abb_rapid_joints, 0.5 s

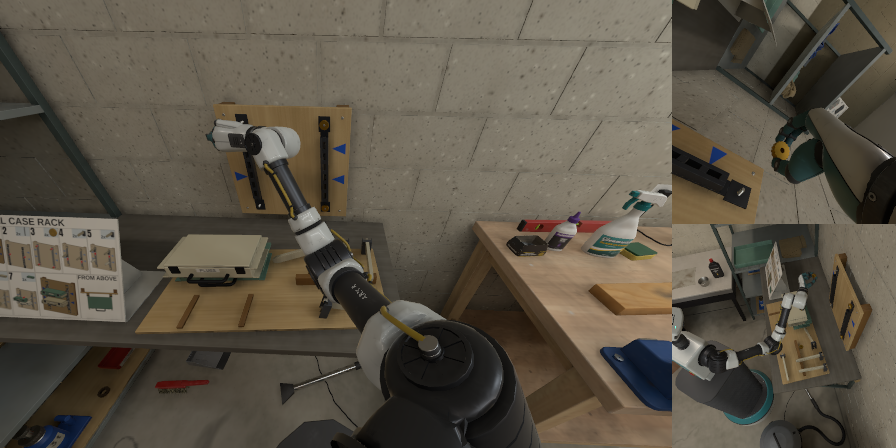R joints 57 27 85 46 -53 -104, 721 -403 447, 92 -39 -1, 39 92 0, 22, tips 16 28 124, 25 64 125, 7 65 125, -10 43 56, -22 42 50. Torso joints 366. Base. Head -51 36. Camera 58 -74 632, 49 -63 -60, -78 -63 2
MoveAbsJ [56.7,27.4,85.1,46.3,-53.4,-103.6], vmax, fine, tool0;
g_MoveTo 21.6;
Set_thumb [15.6,28.1,124.0];
Set_index [24.8,64.2,124.8];
Set_middle [7.2,65.2,125.2];
Set_ring [-10.0,43.0,55.6];
Set_little [-22.0,42.0,50.4];
Set_torso [365.7];
Set_base [0.0,0.0,0.0];
Set_head [-51.3,35.5];

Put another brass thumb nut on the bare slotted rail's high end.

MoveAbsJ [56.6,27.7,85.0,46.7,-53.3,-103.7], vmax, fine, tool0;
g_MoveTo 6.7;
Set_thumb [18.0,65.0,107.1];
Set_index [20.9,47.6,118.8];
Set_middle [5.3,44.1,115.1];
Set_ring [-10.1,43.2,55.5];
Set_little [-21.3,41.2,51.1];
Set_base [107.0,95.3,-10.0];
Set_head [-51.2,35.5];
